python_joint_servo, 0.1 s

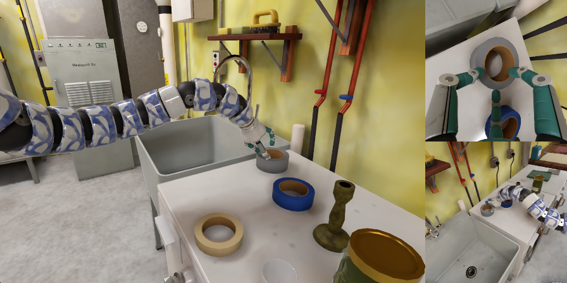R joints 37 9 -30 19 136 25 -137, 920 -273 85, 60 -6 -79, 30 -91 30, 51, tips 0 -33 147, 29 17 147, -29 17 147. Torso joints 768. Camera 289 -797 465, 54 74 -40, 80 -60 -1
arm.servo_j([0.648, 0.161, -0.526, 0.331, 2.378, 0.432, -2.393])
arm.gripper.move(0.051)
arm.move_thumb(0.000, -0.033, 0.147)
arm.move_index(0.029, 0.017, 0.147)
arm.move_middle(-0.029, 0.017, 0.147)
torso.move(0.768)

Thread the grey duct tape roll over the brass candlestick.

arm.servo_j([0.649, 0.145, -0.523, 0.330, 2.371, 0.417, -2.403])
arm.gripper.move(0.052)
arm.move_thumb(0.000, -0.034, 0.147)
arm.move_index(0.030, 0.017, 0.147)
arm.move_middle(-0.030, 0.017, 0.147)
